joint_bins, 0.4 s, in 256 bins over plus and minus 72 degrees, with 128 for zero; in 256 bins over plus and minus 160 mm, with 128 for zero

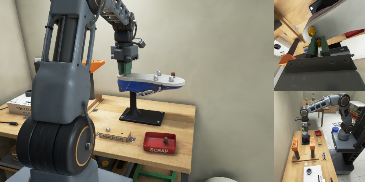R joints -10 21 90 0 69 -161, 525 83 951, -1 0 -100, -15 -99 0, 15. Torso joints 385. Base. Camera -197 -277 1203, 85 36 -39, 39 -92 -1

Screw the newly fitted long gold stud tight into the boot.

128 128 128 129 128 198 0 128 128 128 128
